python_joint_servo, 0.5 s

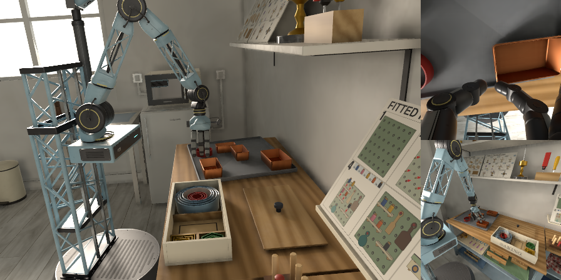R joints -5 22 15 131 -23 31 121, 517 115 92, 1 -11 -99, 13 -98 11, 12, tips 0 -19 176, 30 122 159, 0 17 178, -30 124 157. Torso joints 428. Camera 789 -1322 604, -15 94 -30, 99 14 -6
arm.servo_j([-0.082, 0.391, 0.262, 2.280, -0.410, 0.547, 2.119])
arm.gripper.move(0.012)
arm.move_thumb(0.000, -0.019, 0.176)
arm.move_index(0.030, 0.122, 0.159)
arm.move_middle(0.000, 0.017, 0.178)
arm.move_ring(-0.030, 0.124, 0.157)
torso.move(0.428)

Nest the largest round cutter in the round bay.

arm.servo_j([-0.177, 0.460, 0.365, 2.210, -0.331, 0.529, 2.179])
arm.move_thumb(0.000, -0.020, 0.175)
arm.move_index(0.030, 0.125, 0.157)
arm.move_middle(0.000, 0.016, 0.178)
